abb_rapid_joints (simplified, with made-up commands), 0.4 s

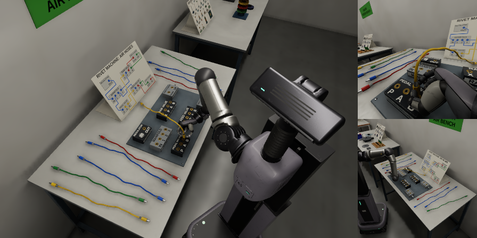R joints 32 116 39 105 72 -78 -114, 80 -429 67, 60 53 -60, 67 -74 2, 3, tips 15 27 90, 16 46 92, 5 38 52, -9 37 46. Torso joints 830. Base. Camera 579 173 1118, -40 -52 -76, -82 57 4
MoveAbsJ [32.4,115.5,39.0,105.2,71.7,-78.2,-113.8], v10, fine, tool0;
g_MoveTo 2.5;
Set_thumb [15.3,27.1,90.1];
Set_index [15.8,46.4,91.9];
Set_middle [5.3,38.0,51.9];
Set_ring [-8.6,36.5,46.0];
Set_torso [830.4];
Set_base [0.0,0.0,0.0];

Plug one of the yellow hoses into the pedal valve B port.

MoveAbsJ [32.6,115.4,40.0,105.0,71.9,-77.2,-113.3], v20, fine, tool0;
g_MoveTo 0.0;
Set_thumb [15.3,39.7,82.0];
Set_index [19.7,28.3,77.9];
Set_middle [5.2,38.5,52.4];
Set_ring [-8.6,36.9,46.6];
